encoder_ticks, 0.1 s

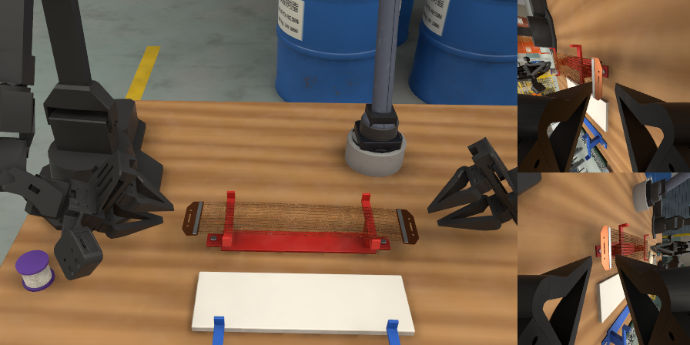R joints -9 -5 151 48 76 -47, 202 -345 67, -28 78 -57, 3 60 80, 28. L joints 58 11 126 92 29 -30, 212 43 63, -9 -77 -63, 9 62 -78, 27. Camera 739 -231 566, -78 3 -62, 3 100 0
1940,1994,3767,2594,2907,1515,28,2705,2171,3485,3091,2380,1706,27

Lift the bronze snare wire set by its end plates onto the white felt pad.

1931,2019,3768,2604,2918,1491,28,2700,2181,3497,3176,2402,1629,27
